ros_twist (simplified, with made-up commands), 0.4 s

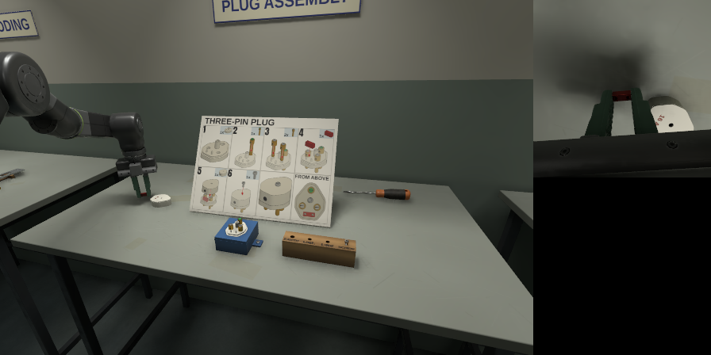R 738 299 30, 0 -1 -100, 62 -78 1, 19. Base. Camera 130 -383 417, 86 34 -39, 36 -93 -3

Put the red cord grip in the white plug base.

twist: {linear: {x: -0.047, y: -0.146, z: 0.134}, angular: {x: 0.00, y: -0.01, z: -0.30}}
gripper: {position: 0.000}
cmd_vel: {linear: {x: 0.000, y: 0.000}, angular: {z: 0.000}}
